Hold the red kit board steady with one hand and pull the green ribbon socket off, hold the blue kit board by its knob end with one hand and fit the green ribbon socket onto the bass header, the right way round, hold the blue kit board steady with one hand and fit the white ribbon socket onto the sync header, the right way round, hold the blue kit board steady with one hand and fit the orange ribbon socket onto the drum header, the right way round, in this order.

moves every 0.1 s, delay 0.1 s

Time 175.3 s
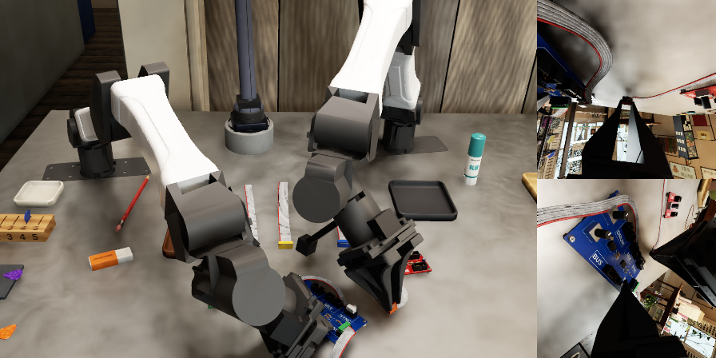C531 R520634379577564506558427535000 L538631387551569449575493566014

hold
L494486498499502501500
L490478500501505502500
L489474499502510503500
L488475497504515504500
L487477497505519504500
L485479498505521504500
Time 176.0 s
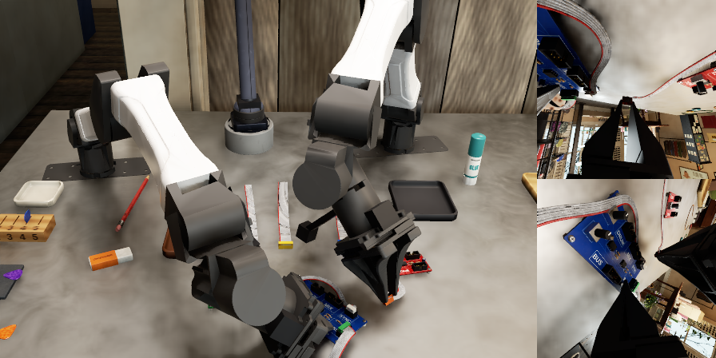C531 R520634379577564506558427535000 L536627387545572447581492558014

L487481499505521503500
L488482499504521503500
L488483499504521502500
L487483499503521502500
L487483499503521502500
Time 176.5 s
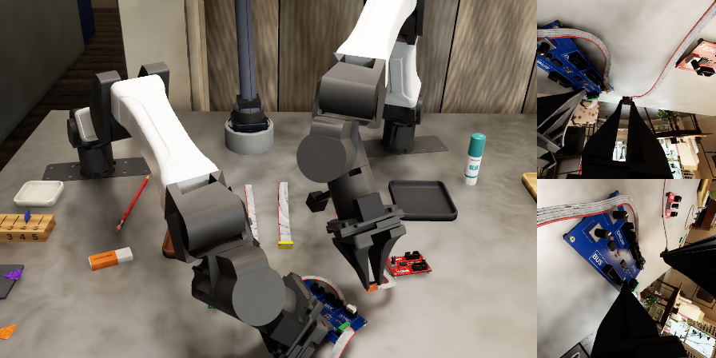C531 R520634379577564506558427535000 L530623388526579445595489530014

L488483499502522502500
L488484501503522502500
L488486503504522501500
L487491505504522501500
L486496505505523500500
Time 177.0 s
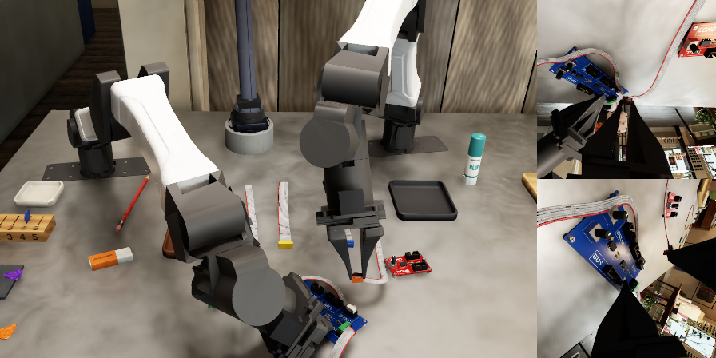C531 R520634379577564506558427535000 L525620390508584446599489497014

L485499505505523500500
L485501504505523500500
L484505504506523500500
L484508506507523500500
L484509507507523500500
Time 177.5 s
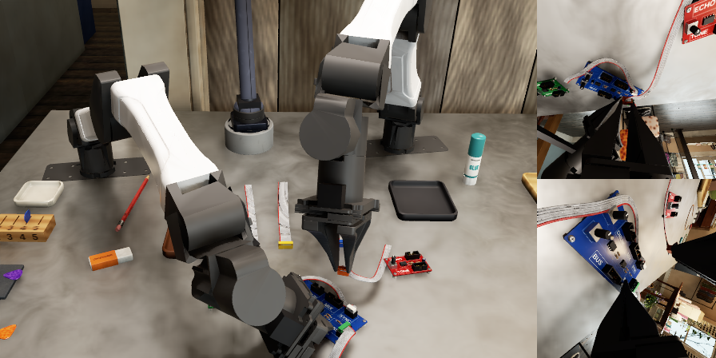C531 R520634379577564506558427535000 L519620392490587452593491465014

L485507507506523500500
L484506506506523501500
L484505505505522501500
L485508503504518501500
L488511501502514501500
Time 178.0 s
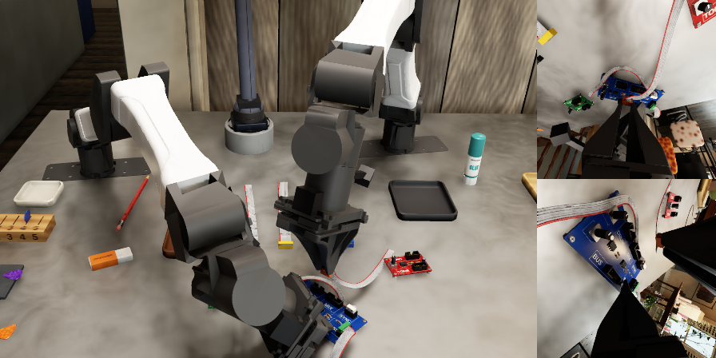C531 R520634379577564506558427535000 L514622394476590465577496436014

L492515502502508501500
L496516503502504500500
L498513504
L499511504502502499500
hold
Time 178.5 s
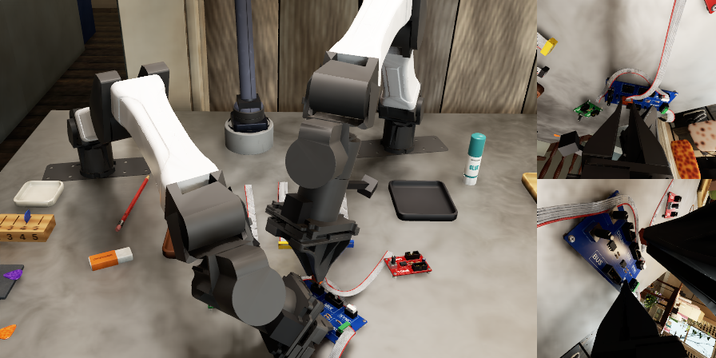C531 R520634379577564506558427535000 L511625394471591469569498428014

hold
L500508502501501498500
L502510502501501496500
L502511502501501495500
L502511502501501495500
L501510502
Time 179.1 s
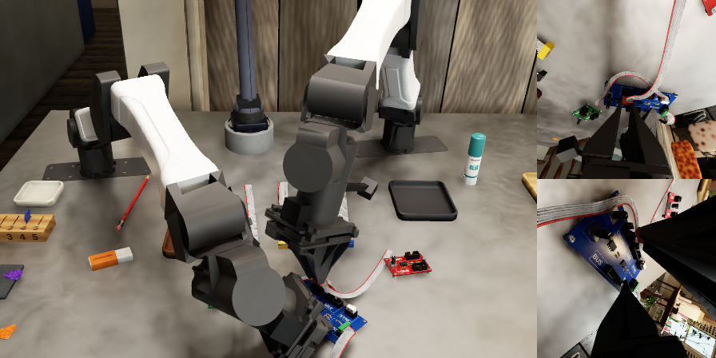C531 R520634379577564506558427535000 L512627394474591469569496428014

L501508502501501497500
hold
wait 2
L500507502501502498500
hold
hold
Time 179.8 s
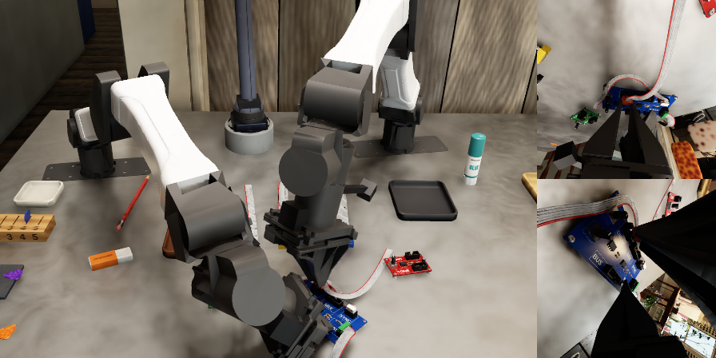C531 R520634379577564506558427535000 L512627395476592469569494428014

L499506503
L498507503
hold
hold
L500506502
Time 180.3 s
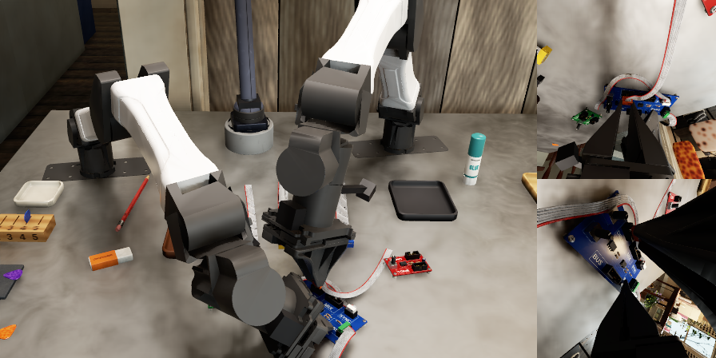C531 R520634379577564506558427535000 L511628395476592469568493427014

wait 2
L501506502501501498500
hold
L501507502501502498500
L501509502
L500510502502501498500
L500510503
L501511502
L501512502
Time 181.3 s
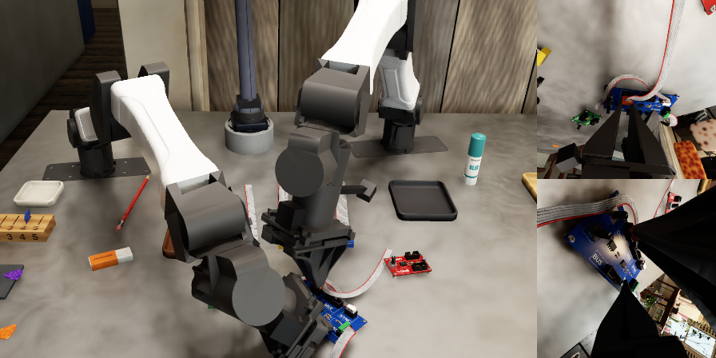C531 R520634379577564506558427535000 L511628395476592469567493426014

hold
L501512502
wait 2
L506516507505500496500
L510521511508499494500
L511525515509499494500
L512529518511499493500
L514535523513500492500
L516540527515500491500
L517545530517500491500
L517549532518499490500
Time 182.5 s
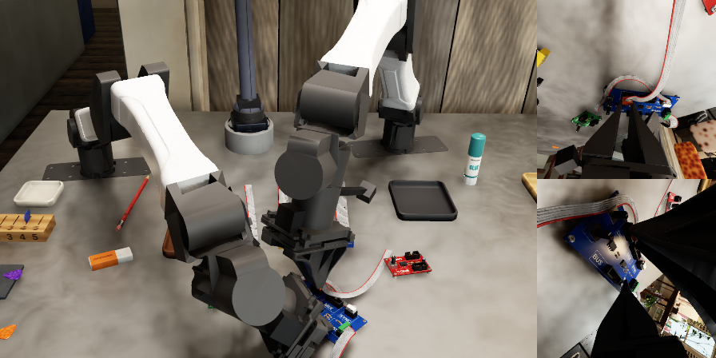C531 R520634379577564506558427535000 L512629395477593471567494426014

L517550533519500490500
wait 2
L521559546522500489500
L525569558526500488500
L531577567531499486500
L536584575536499483500
L539590584541500481500
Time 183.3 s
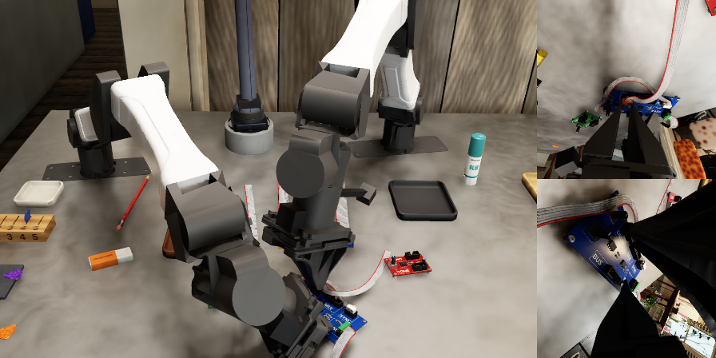C531 R520634379577564506558427535000 L512631396476592470567494426014

L543594591544499479500
L547600601549499477500
L552605608552499475500
L551604610552499475500
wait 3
L551597605550499476500
L548594599547499477500
L541584586541499480500
L535573570534499483500
L526561557528500487500
L521554545523500489500
L518552543522500490500
hold
hold
L515542532517500492500
L509527520511500494500
L502510508504500497500
L497495497499500500510
L496492494498500501506
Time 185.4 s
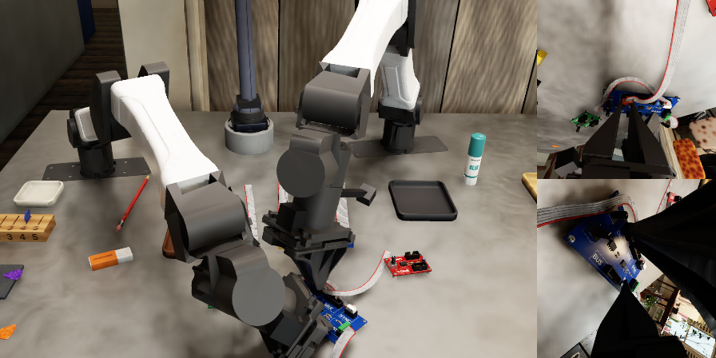C531 R520634379577564506558427535000 L511629395475591468567492427014

L496496497
L498503502502500499500
L500508506503500499500
L500499503501500500500
L499490500499500501500
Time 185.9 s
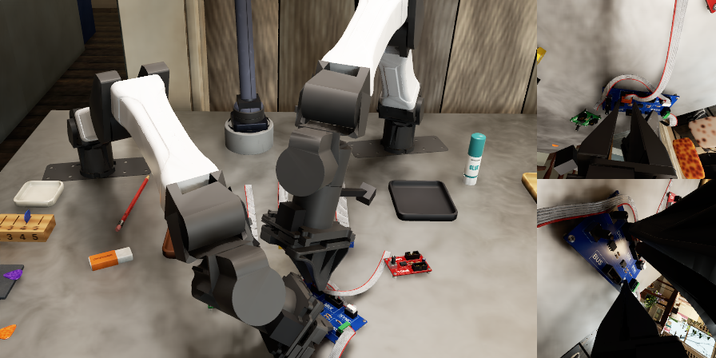C531 R520634379577564506558427535000 L511628394476591467568492427020

L498488499498500501500
hold
L498489499
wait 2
L499491500499500501500
L500492501
L499493502
L499494502500500500500
L500495502500500500500
hold
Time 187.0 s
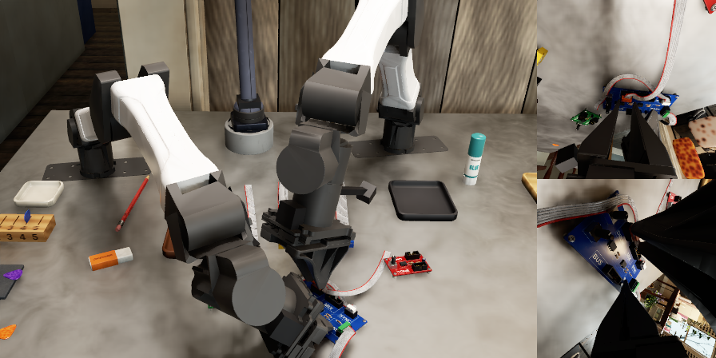C531 R520634379577564506558427535000 L511628395476591467568492427020

hold
L500498501500500500500
L500500503501500500500
L500501504
L501501504
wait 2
L499499502500500500500
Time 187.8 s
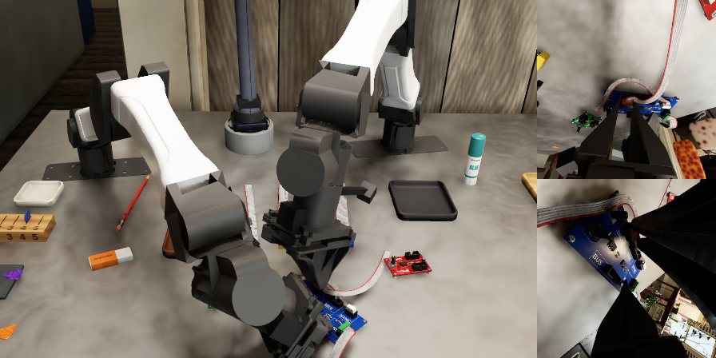C531 R520634379577564506558427535000 L512629395476592468568492427020

hold
hold
L499498499499500501500
L498497498
L497497498
L498497498498500501480
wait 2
L498498499499500501500
L499501501500500500500
L504515510505500498500
L510530521512500495500
L513541531516500493500
L517551541521500491500
L522560549525499488500
L525568558530500486500
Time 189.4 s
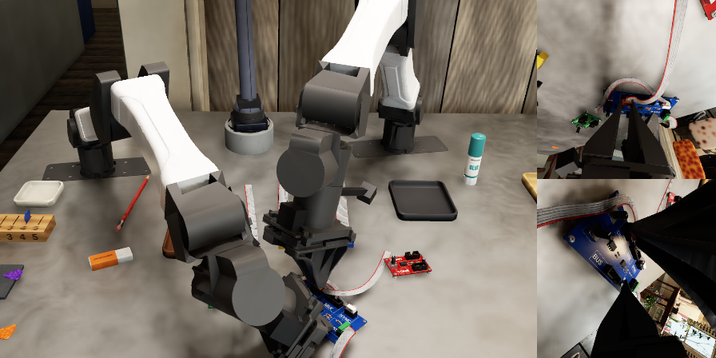C531 R520634379577564506558427535000 L512630396476592470568493427014

L530576565534499485500
L534583574537499483500
L538589583541499481500
L544596592545499479500
L547599601549499477500
L552604609552499475500
L552602610553499475500
hold
hold
L551597608551499476500
L546592598547499478500
L540584587542499480500
L536576575536499482500
L530567563531499485500
L525562553527499487500
L521555544523499489500
L520554542522499490500
L520556544
hold
hold
L515544534518500491500
L511531523513500493500
L507517512508500496500
L502505503503500498500
L498494498499500500500
L498487493496500501500
L497484492495500502500
L495483491
L495483491495500502500
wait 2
R481548508505503516500 L497492495497500501500
R488531505503502510500 L498500498500500500500
R494511502501501504500 L499501499
R501494501499500499500 L499501499500500500511
R502491500499500499500
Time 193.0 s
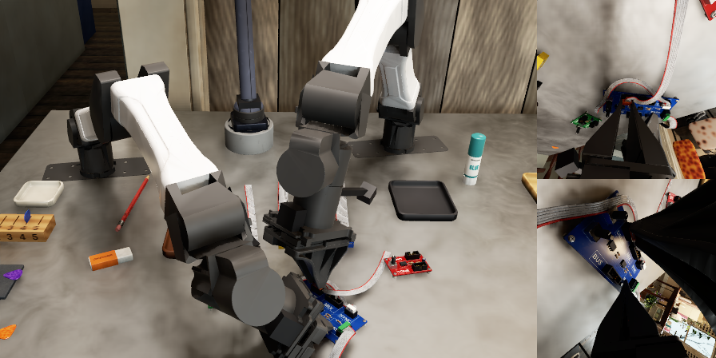C531 R521634379577563507557426535000 L512629395476592468568492427016

R500491499 L498501500
hold
L499499499
L499490499499500501500
L498480500498500501500
R497490498499501502500 L501472509499501501500
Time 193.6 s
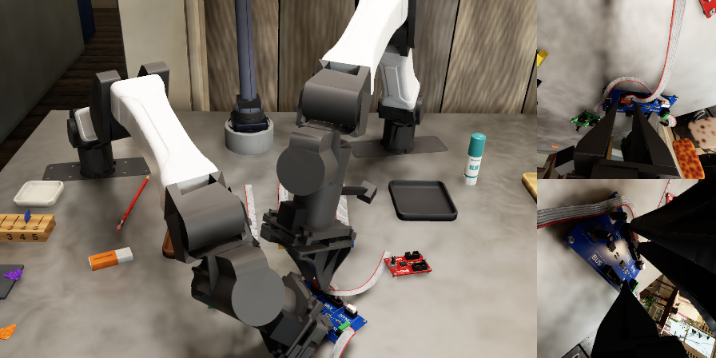C531 R521633379578562507557425535000 L512628395476591467568491427025

R491488498498501504500 L506465518500501501505
R480477504495503507500 L511457523
R468467510490505511500 L515455526
R453461519488507515500 L513462525
R446461523486509516510 L510473521501501500500
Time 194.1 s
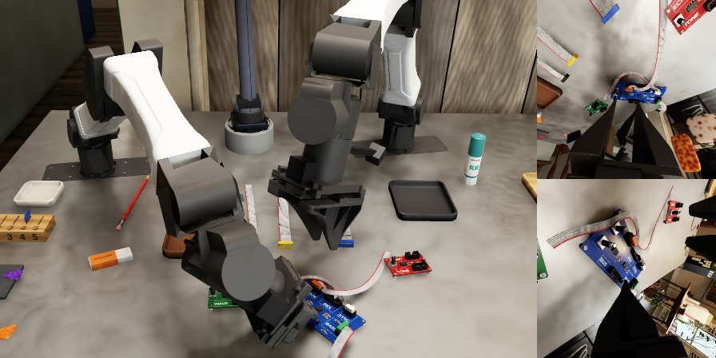C531 R513629382571571501566434535000 L515614402476591467567492427030

R443468526487509517500 L507486514
R442476531489510518517
R448479538493510518500
R455480542496510516503
R471480538500509510500
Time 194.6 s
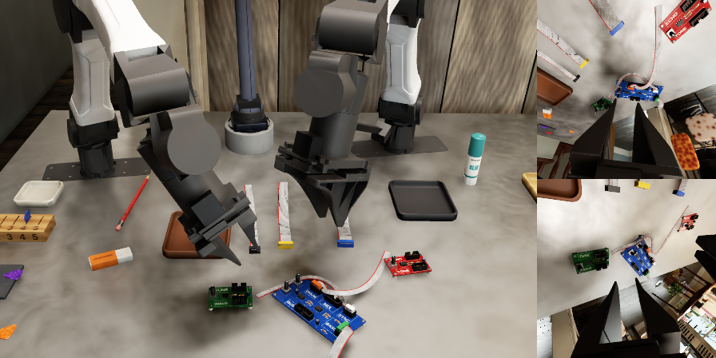C531 R491616394550584480584458534030 L517609406476592468567492426030

R487482531502506505500
R497488520502504502500
hold
hold
hold
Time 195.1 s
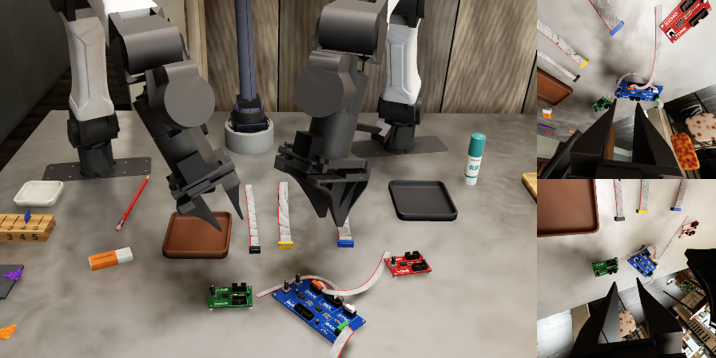C531 R487611402544587478589463527030 L517609406476592468567492426030

hold
hold
hold
hold
hold
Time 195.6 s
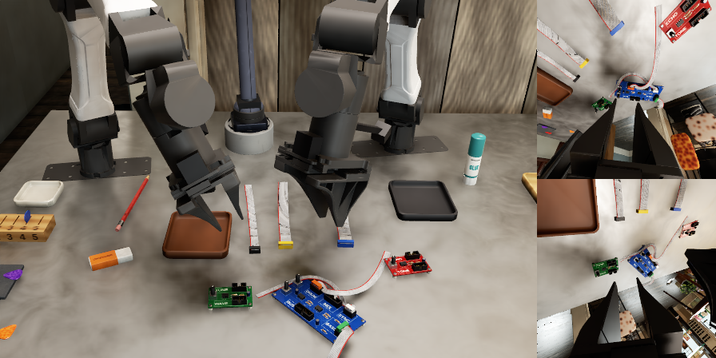C531 R487611402544587478589463527030 L517609406476592468567492426030

hold
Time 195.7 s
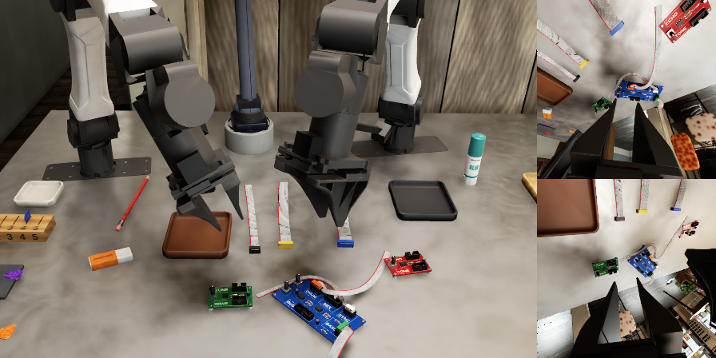C531 R487611402544587478589463527030 L517609406476592468567492426030

hold
hold
hold
L502496503
hold
hold
hold
L502496503
done
